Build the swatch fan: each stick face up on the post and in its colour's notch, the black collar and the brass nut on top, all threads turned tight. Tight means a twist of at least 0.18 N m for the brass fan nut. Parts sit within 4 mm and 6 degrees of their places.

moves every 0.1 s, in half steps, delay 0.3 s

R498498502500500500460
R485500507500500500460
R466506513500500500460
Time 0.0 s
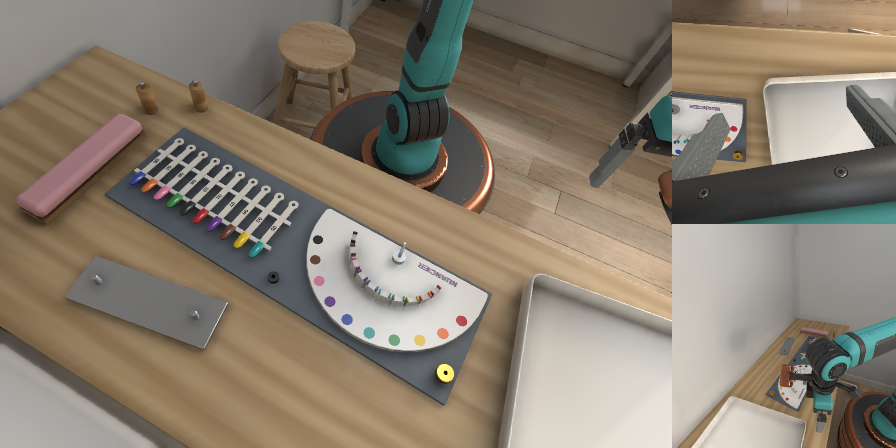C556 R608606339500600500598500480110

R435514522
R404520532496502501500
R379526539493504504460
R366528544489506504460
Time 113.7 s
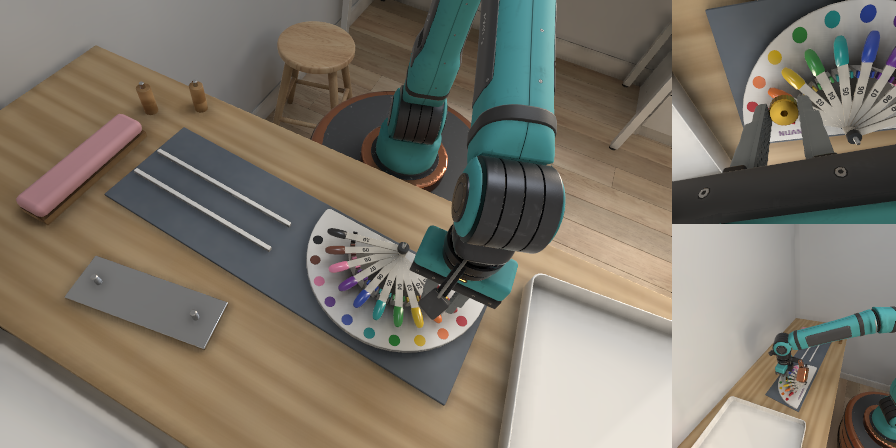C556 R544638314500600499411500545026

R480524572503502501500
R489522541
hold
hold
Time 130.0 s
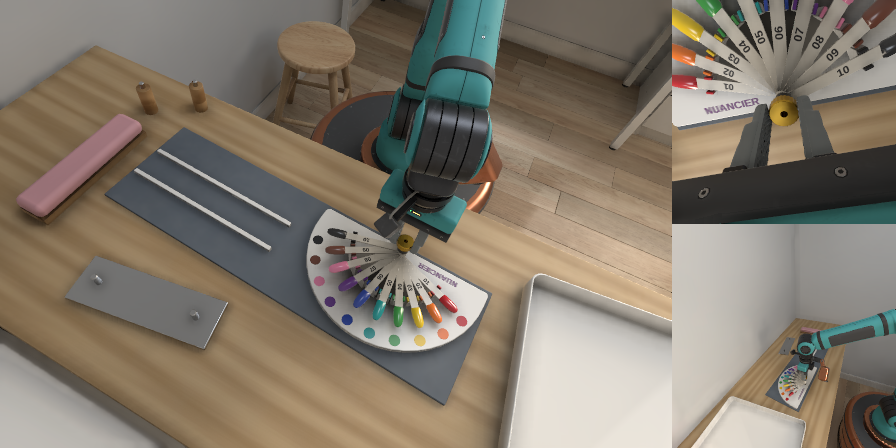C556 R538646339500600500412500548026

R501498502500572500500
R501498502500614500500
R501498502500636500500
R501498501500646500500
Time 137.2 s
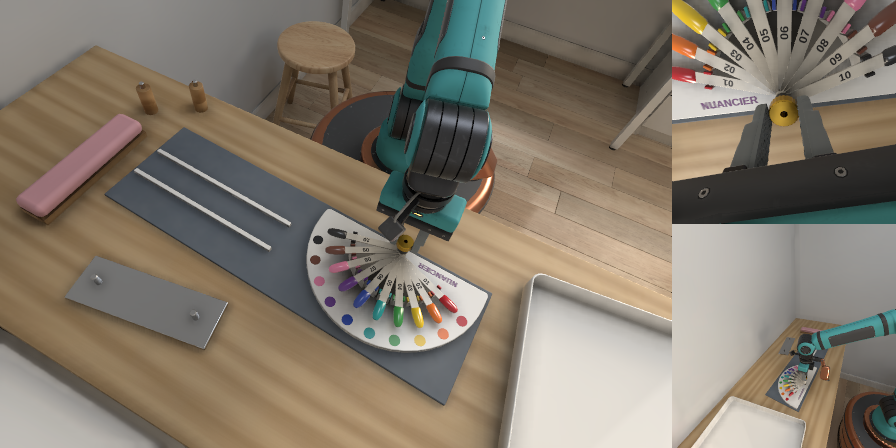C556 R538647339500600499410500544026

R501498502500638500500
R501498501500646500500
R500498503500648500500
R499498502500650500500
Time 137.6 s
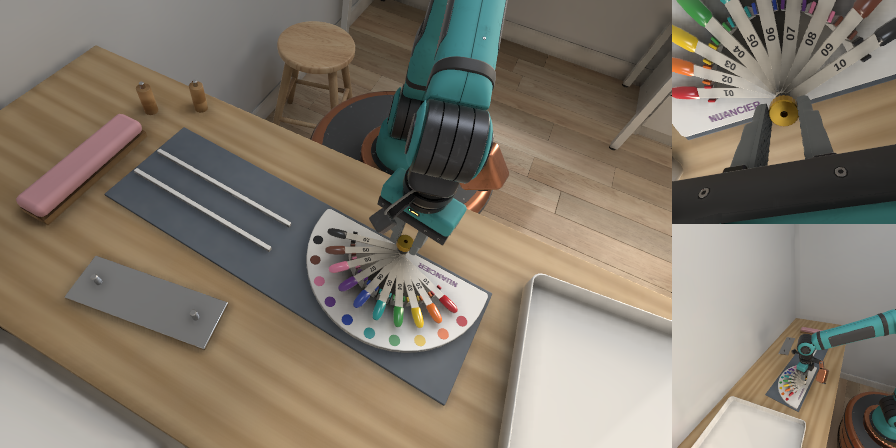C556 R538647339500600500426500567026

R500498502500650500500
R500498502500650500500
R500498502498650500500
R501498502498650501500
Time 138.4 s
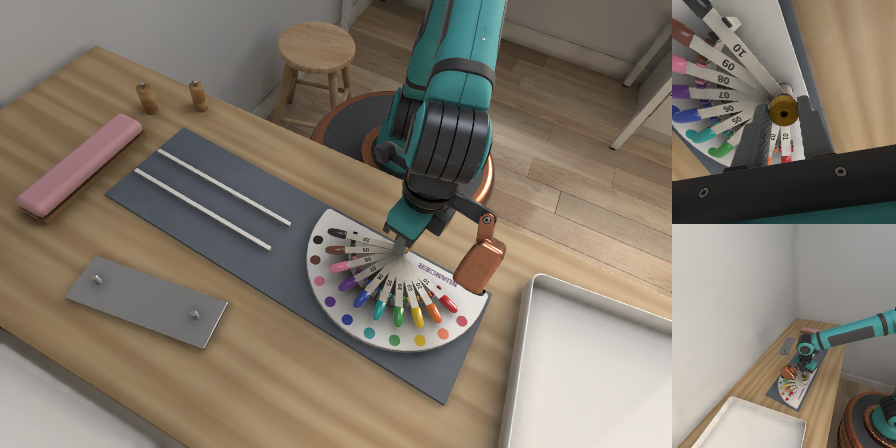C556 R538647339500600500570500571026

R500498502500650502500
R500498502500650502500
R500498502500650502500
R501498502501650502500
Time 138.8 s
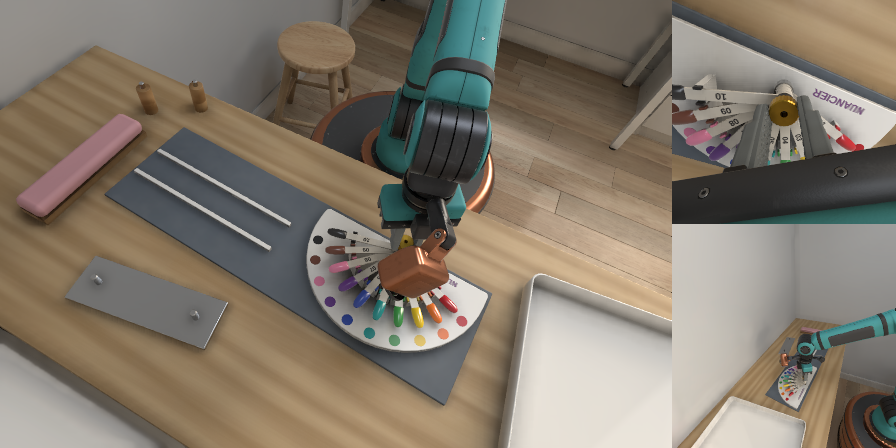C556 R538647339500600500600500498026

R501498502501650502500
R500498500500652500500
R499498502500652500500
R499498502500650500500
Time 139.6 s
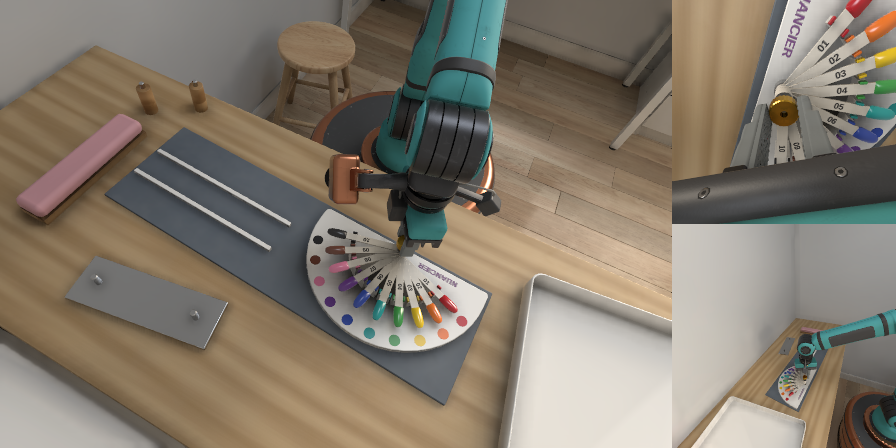C556 R538647339500600500492500400026

R501498502500644500500
R499498502500630500500
R499498502500602500500
R499498502500570500510
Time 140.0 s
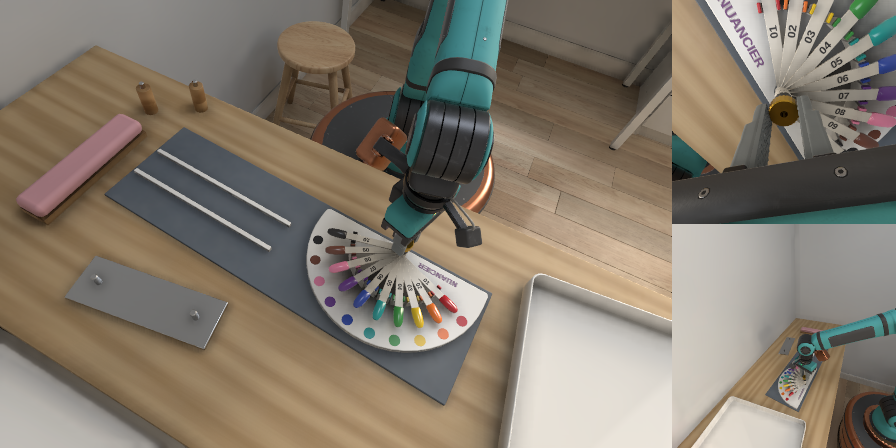C556 R538647339499600500422499437026

R500498502500540500500
hold
hold
hold
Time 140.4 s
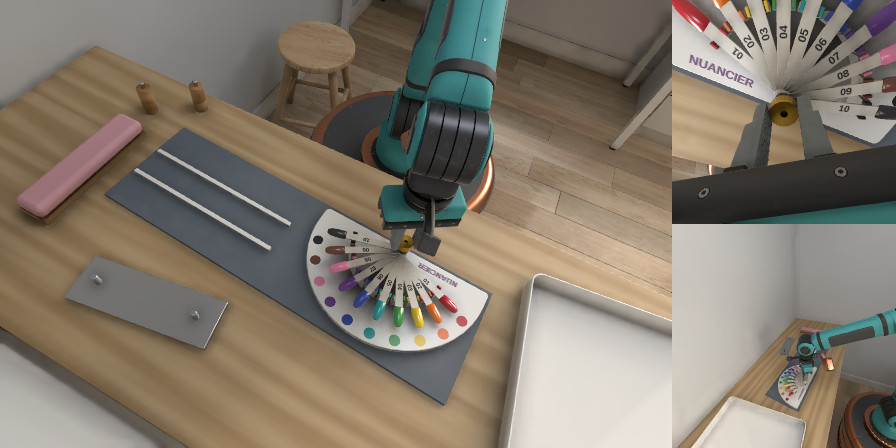C556 R538647339499600500400499493026

hold
hold
hold
R500498502500454500500
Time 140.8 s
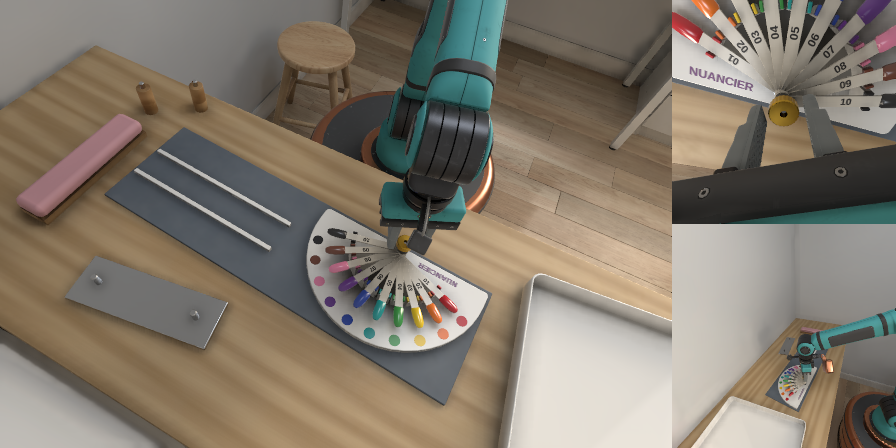C556 R537647339499600500400499502036

R500498502500410498500
R500498502500372498500
R502498500500358500500
R502498501500354500500
R502498501500352500500
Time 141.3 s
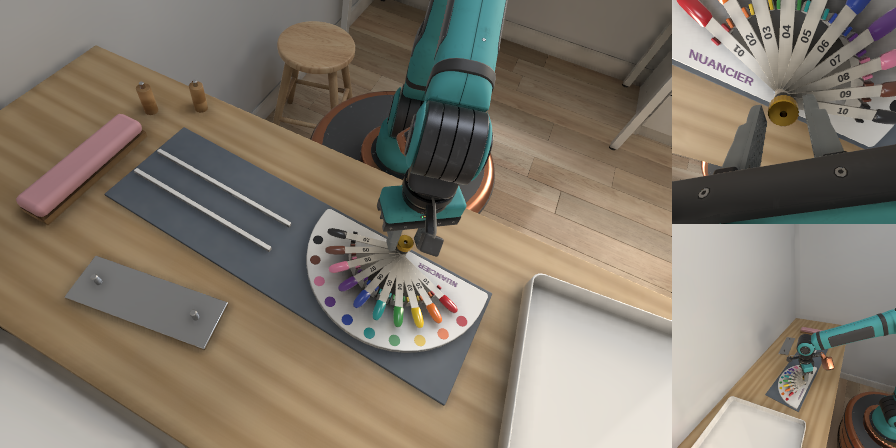C556 R537647339500600500401500484036

R500498503500352500500
R500498503500352500500
R501498502498352501500
R500498502498352500500
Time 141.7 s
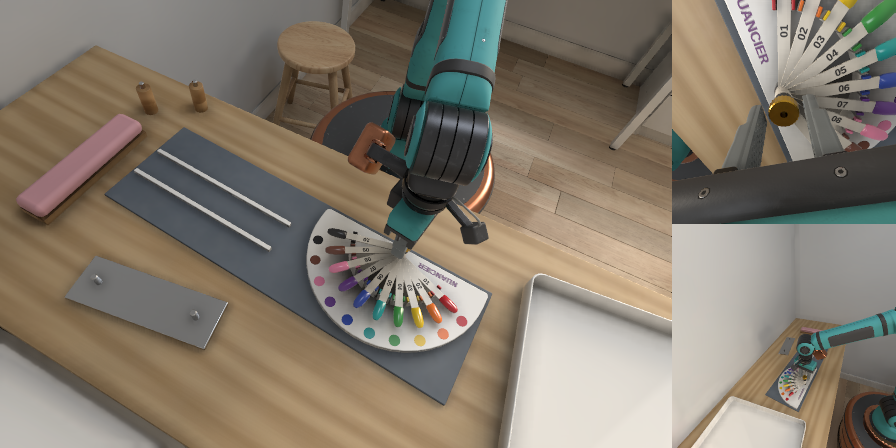C556 R538647339500600501449501414036

R500498502498352500500
R500498502500352500500
R500498500500352500500
R502498501500352500500
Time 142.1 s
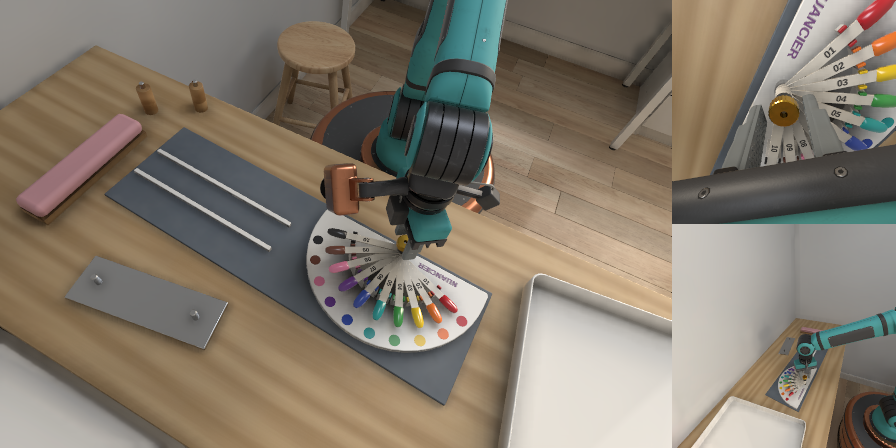C556 R538647339500600500526500404036

R501498501499352499500
R499498503499352498500
R499498503499352498500
R500498502500352500500
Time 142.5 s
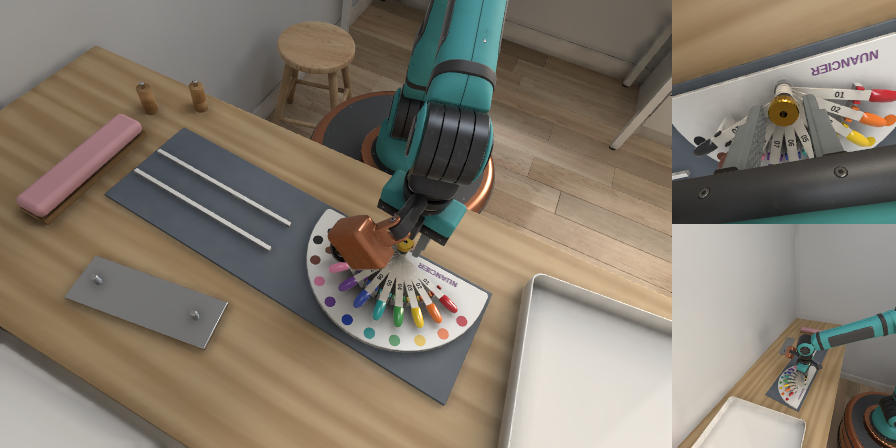C556 R538647339499600501582501443036

R500498502500352500500
R502496502500352500500
R499498502501352498500
R500498500501352498500
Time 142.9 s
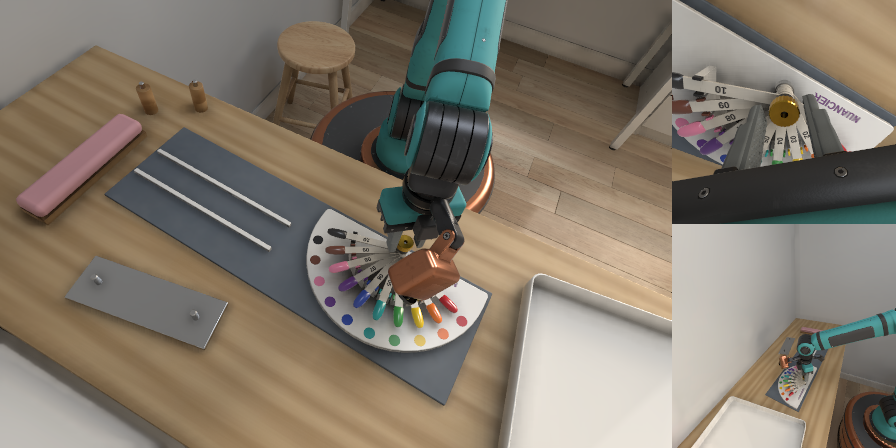C556 R538647339499600500595500530036

R500498500501354499500
R500498500500358500500
R501498502500368500500
R500498502500394500500
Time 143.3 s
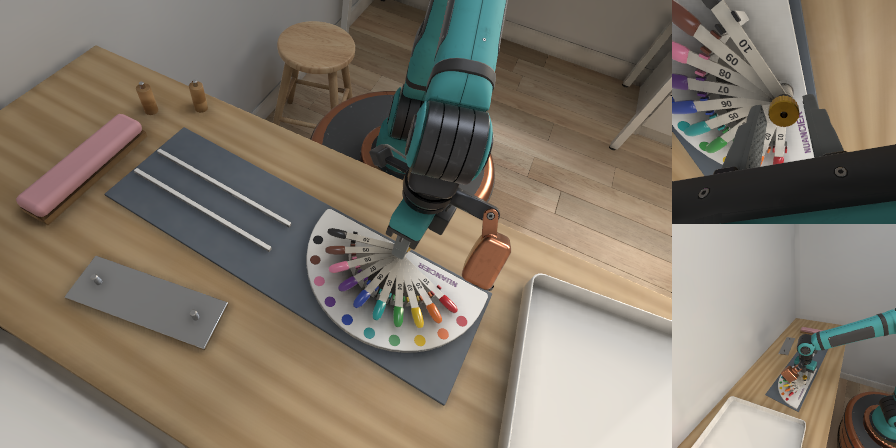C556 R538647339500600500545500589036

R500498502500424498481
R500498502500456498500
hold
hold
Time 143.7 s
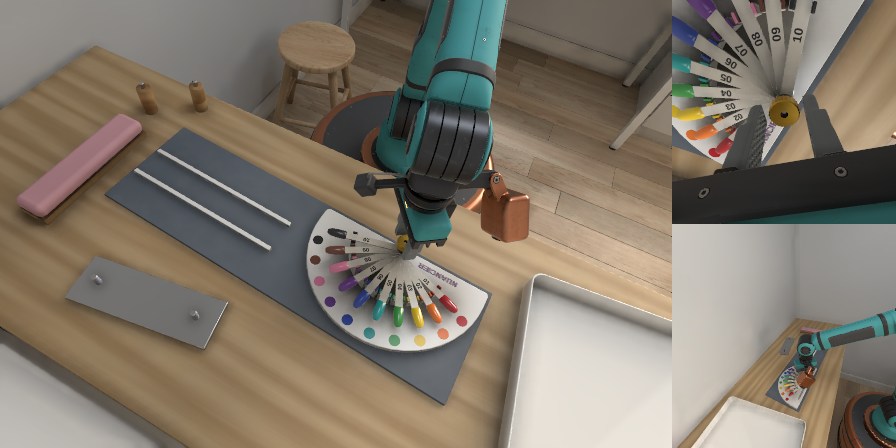C556 R538647339499600500478500598036

R499498502500504500500
R501498503500540500500
R501498503502586501500
R499498502501624503500
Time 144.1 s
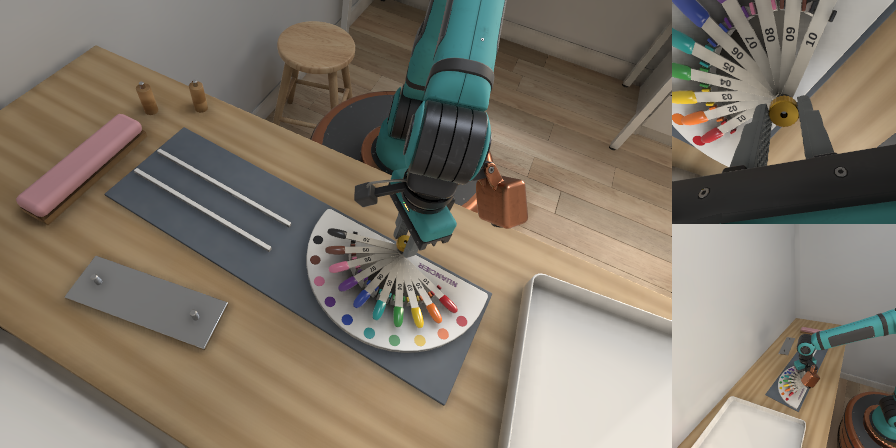C556 R538647339500600500465500594026

R500498502500642502500
R500498502500648502500
R500498502498648500500
R501498502498650501500
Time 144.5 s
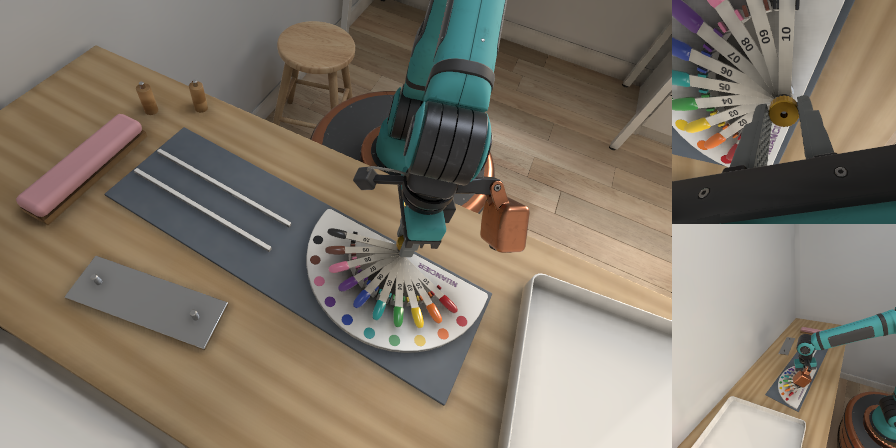C556 R538647339500600500508500600026

R501498502498650501500
R501496501499650501500
R500496500499650502500
R500496500499650502500
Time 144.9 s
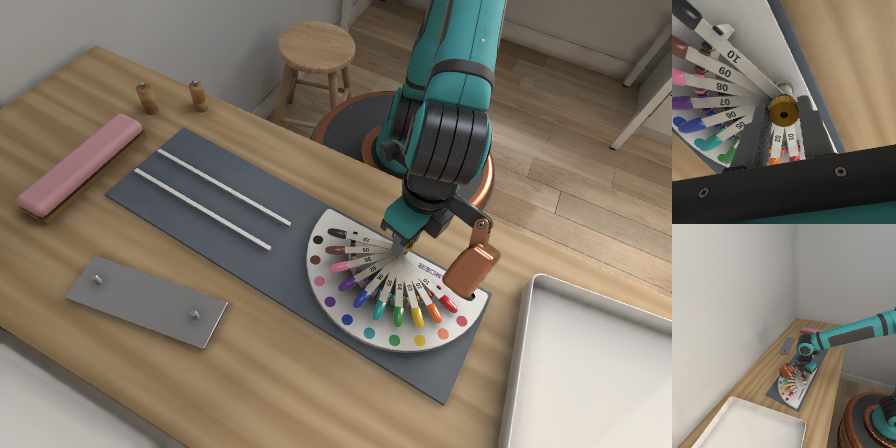C556 R538647339500600500578500563026

R500496502500650502500
R500496502500650502500
R500496502500650502500
R501496502501650502500
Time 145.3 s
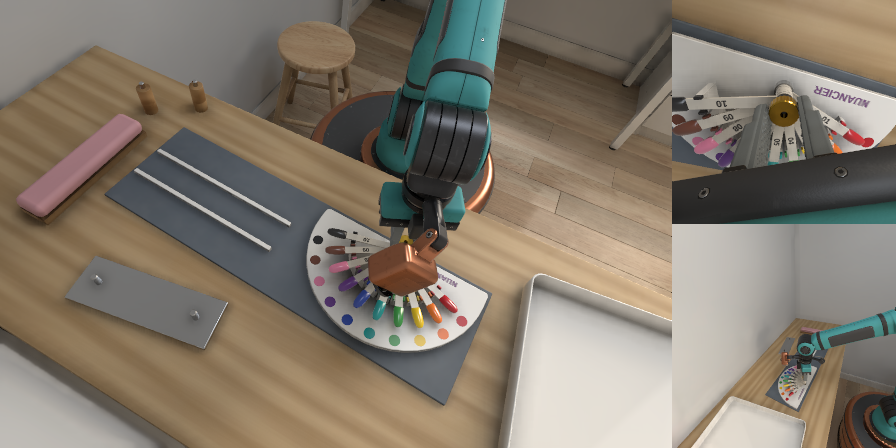C556 R538647339500600500599500487026

R500496500501650502500
R500496500500652500500
R499498502500650500500
R499498502500650500500
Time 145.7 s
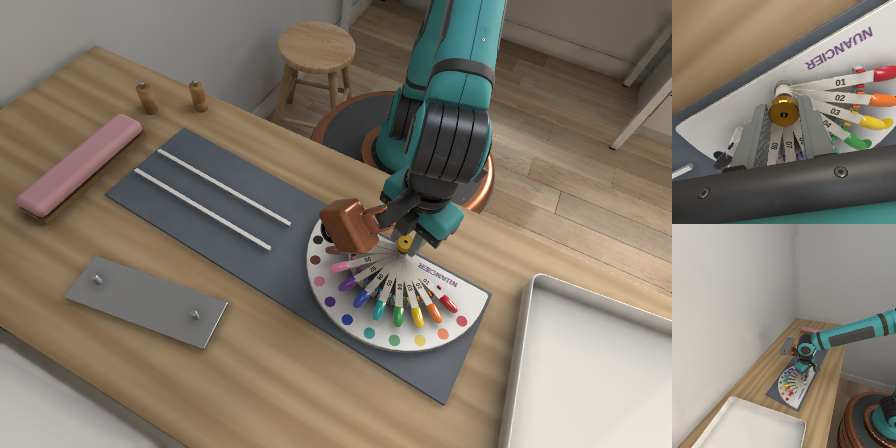C556 R538647339500600500559500419026

R500498502500644500500
R500498502500634500500
R501498502500604500500
R501498502500576500500
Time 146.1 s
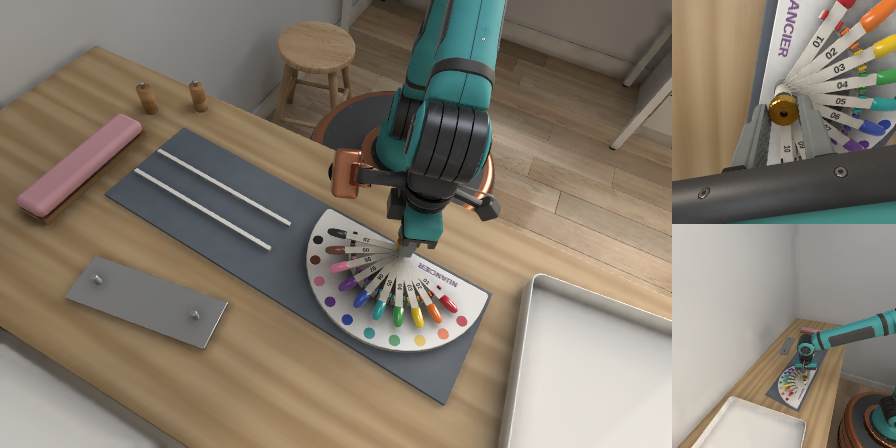C556 R537647339500600500482500402027

R501498502500544500500
hold
hold
hold
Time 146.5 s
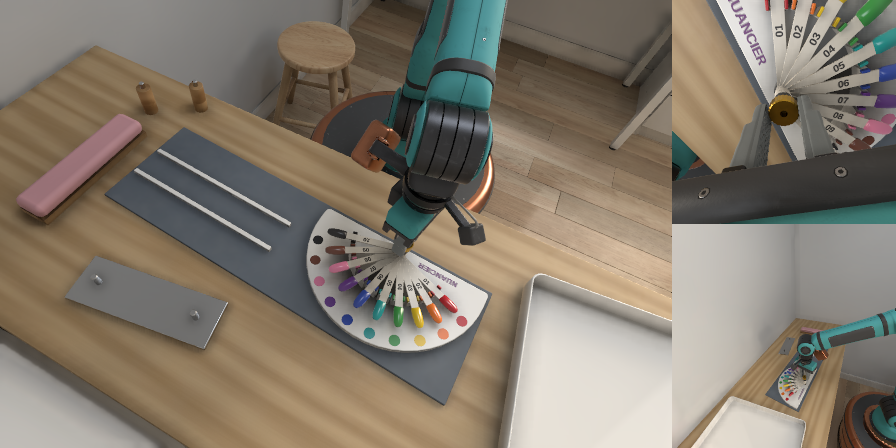C556 R537647339499600500432500426027

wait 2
R501498501500516500500
R501498501500530500500
R500498500500536500500
R499498502500530500500
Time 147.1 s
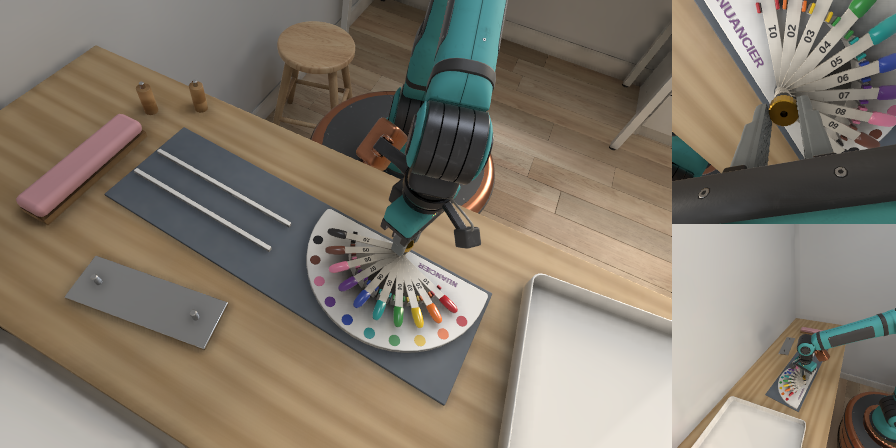C556 R538647339499600500428500430026

hold
R499498502500510500500
hold
hold
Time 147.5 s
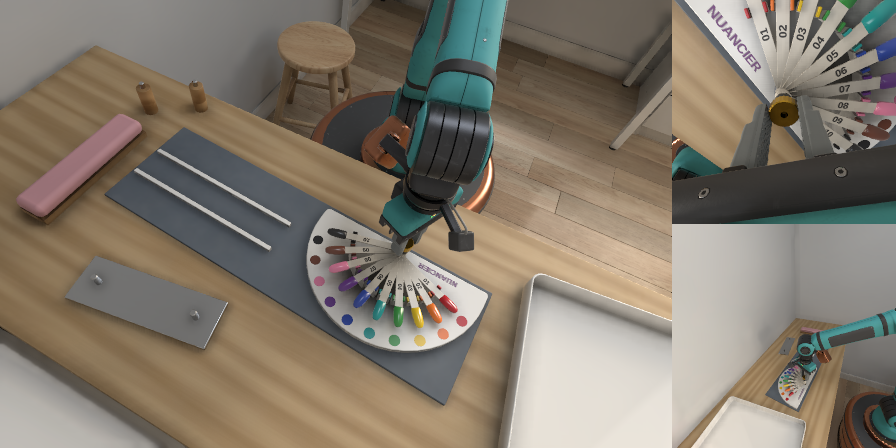C556 R538647339499600500419500442026

hold
R502498501500518500500
R502498501500532500500
R501498503500536500500
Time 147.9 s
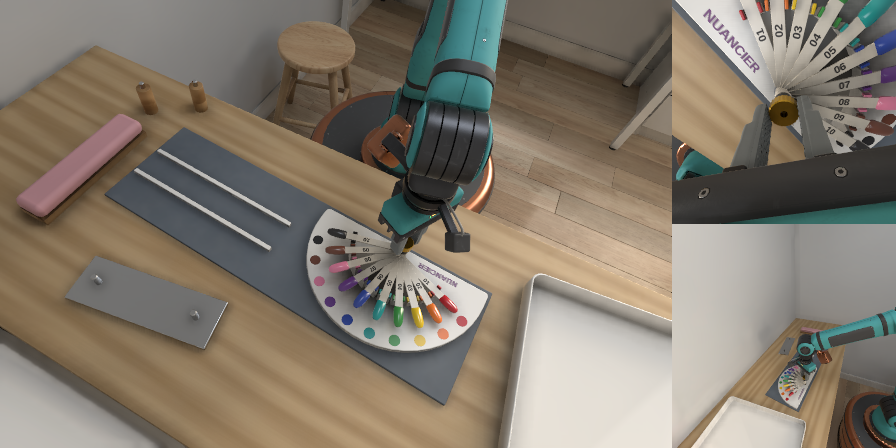C556 R538647339500600500417500445026

R499498502498530499500
hold
hold
R499498502500504500500
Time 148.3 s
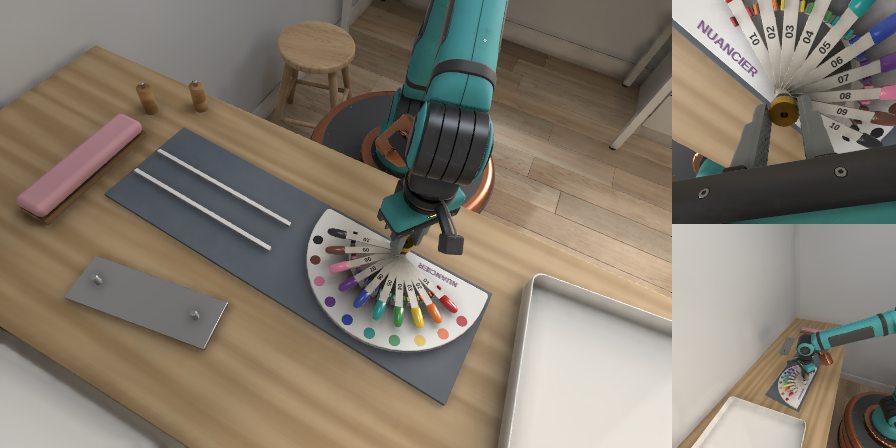C556 R538647339499600500410500457027

hold
hold
hold
R500498500500516500500
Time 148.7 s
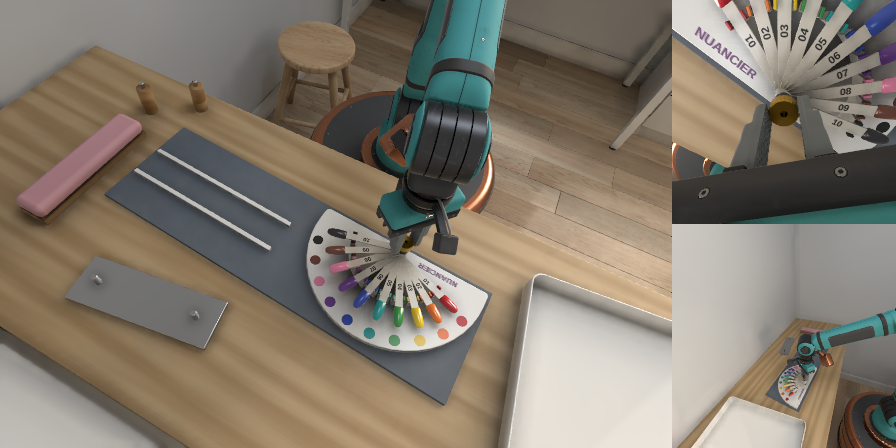C556 R538647339500600500408500462026

R500498500500530500500
R500498500500536500500
R499498502500530500500
hold
hold
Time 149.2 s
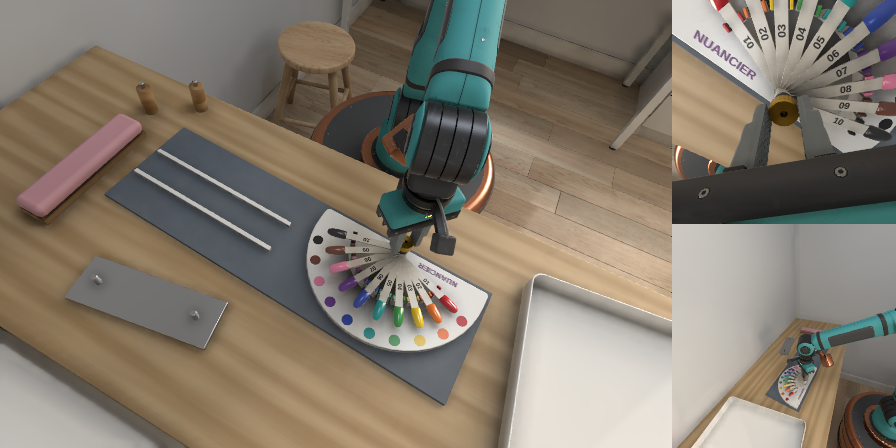C556 R538647339500600500405500468026

hold
hold
R500498502500518502500
R500498502500532502500
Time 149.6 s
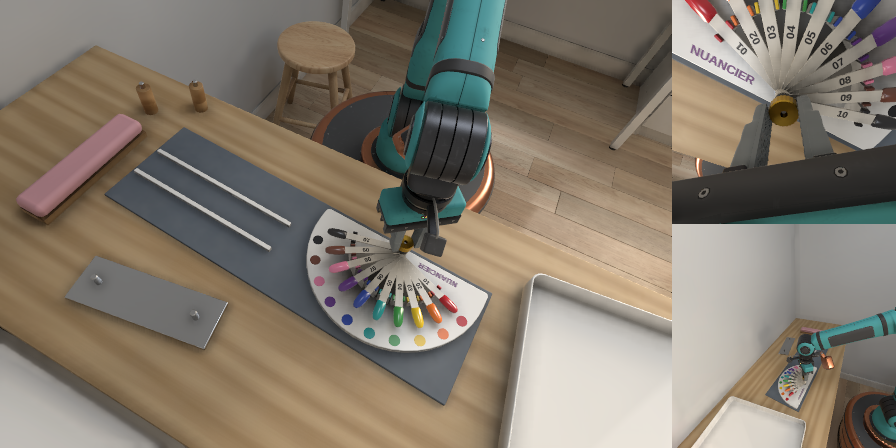C556 R538647339500600500402500480026

R500498500500536502500
R500498500500530500500
R500498500500520500500
hold
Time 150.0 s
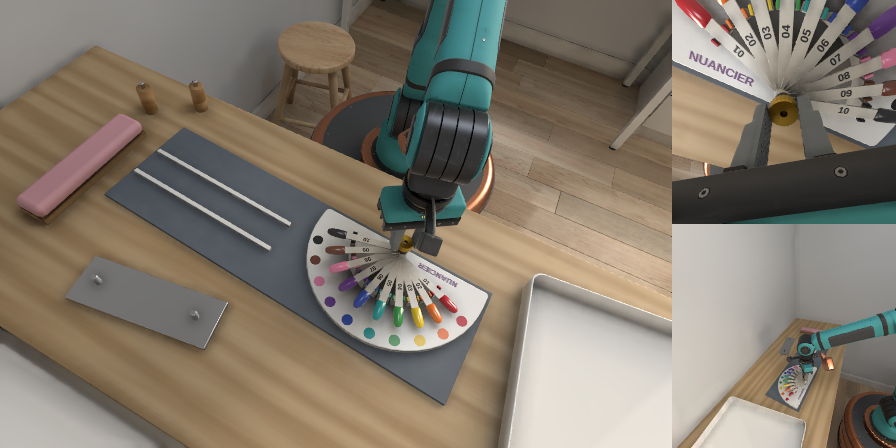C556 R538647339500600500401500489026

hold
hold
hold
R500498502500500500510
